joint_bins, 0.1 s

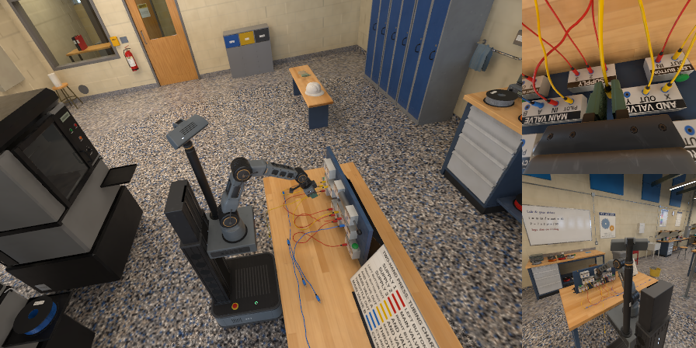R joints -10 19 105 -7 33 15, 564 80 191, 40 1 -92, -1 100 0, 12. Torso joints 470. Base. Camera 323 -980 1327, -3 76 -65, 98 -9 -15

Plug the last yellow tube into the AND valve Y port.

126 138 118 127 129 131 0 128 128 128 128
